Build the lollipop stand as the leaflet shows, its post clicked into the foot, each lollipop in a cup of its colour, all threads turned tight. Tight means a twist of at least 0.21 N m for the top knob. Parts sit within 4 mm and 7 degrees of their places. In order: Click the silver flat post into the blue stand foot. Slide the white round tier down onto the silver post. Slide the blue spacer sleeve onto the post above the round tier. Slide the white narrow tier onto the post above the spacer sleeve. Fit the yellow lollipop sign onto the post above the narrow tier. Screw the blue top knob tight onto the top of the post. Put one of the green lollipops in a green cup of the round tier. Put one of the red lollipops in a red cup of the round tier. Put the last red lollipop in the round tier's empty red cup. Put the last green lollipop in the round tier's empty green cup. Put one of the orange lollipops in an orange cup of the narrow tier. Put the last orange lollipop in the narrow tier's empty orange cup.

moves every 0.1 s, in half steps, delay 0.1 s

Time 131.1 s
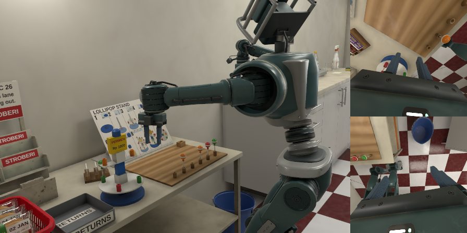C514 R588566654500600499553501585110e659537656 L475604560496600495592502461043e484543489

L610510561511510493500
L608510560511510493500e505512549
L608510562513510491500e508508557
L608508562511508491500e511512562
L610508563511508493500
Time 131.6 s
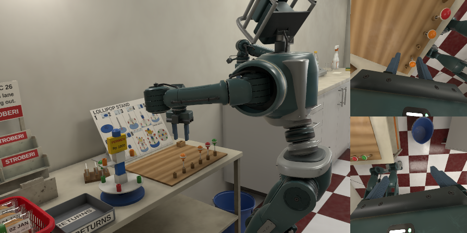C514 R588566654500600499553500585110e659537656 L508607579503600507588500453043e486547506

L606508558511508493500
L585508548509508493500
L559504533506506497500
L530502517
L509500505502500498500
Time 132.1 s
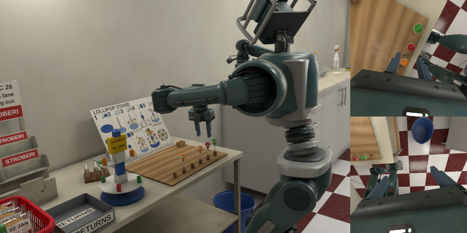C514 R588566654500600499553501585110e659537656 L530609592508599514585500447043e490550518

hold
hold
hold
L502518504
L503538508
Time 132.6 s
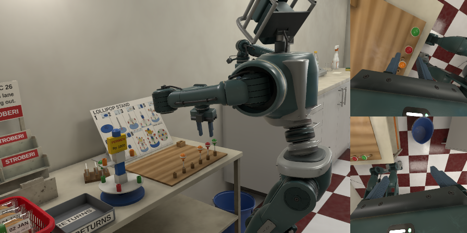C514 R588566654500600499553501585110e659537656 L531609593509598515585500447043e490552519

L505552511
L507556509
L505546507
L504534504
L502516502
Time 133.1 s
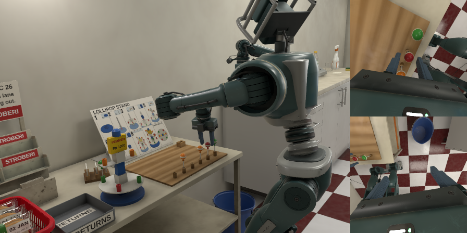C514 R588566654500600499553501585110e659537656 L532621595509599515585500447043e493558521

L502504502
hold
L500500500
L498500500500500500478
hold
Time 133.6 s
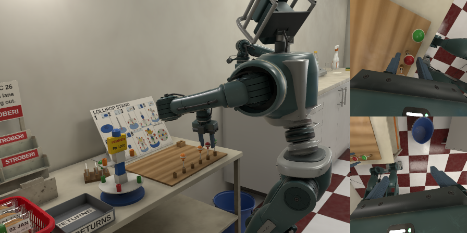C514 R588566654500600499553501585110e659537656 L532624596509598515585500447043e493559522

L500500500
hold
hold
hold
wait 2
L500480500
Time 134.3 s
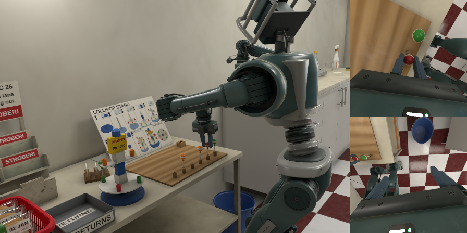C514 R588566654500600499553501585110e659537656 L532624595509598515585500447026e493559522

L500456500
L496434498
L491418491498496500500
L475408475498484500500
L457408457500474500500
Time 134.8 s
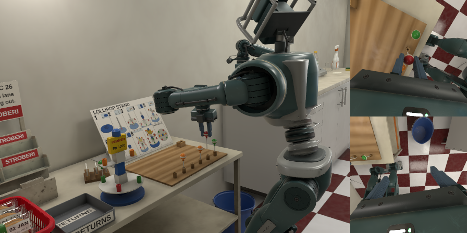C514 R588566654500600499553501585110e659537656 L531607594509599515586500450026e491552521

L438428439500468500500
L428452425498466500500
L419476416498464500500
L411494412498464500500
L410502409500466500500
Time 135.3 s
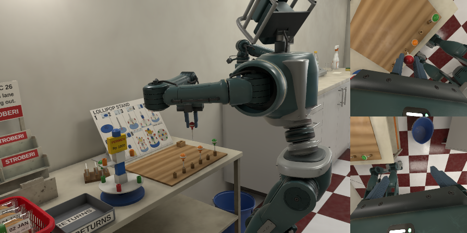C514 R588566654500600499553501585110e659537656 L512593575504598517598500479026e485543498

L410502407500466500500e509492386
L410500407498464500500
L410500409498464502500
L412502410500464502500
L410500409500464500500
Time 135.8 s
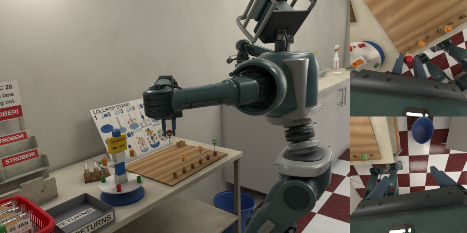C514 R588566654500600499553501585110e659537656 L485593546497598517599500517026e490542462

L410500409498466500500
L410500409498466500500
L410500409500464502500
L410502409500464502500
L413510412500466500500
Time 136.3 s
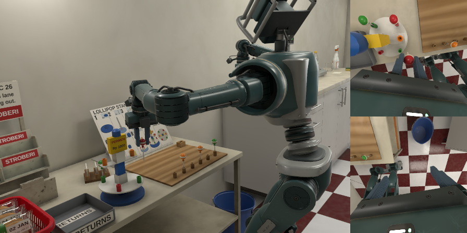C514 R588566654500600499553501585110e659537656 L463593523492598515589500546026e497542448

L421520419500466500500
L439536437500470502500
L459546457498478502500
L478532479498488502500
hold
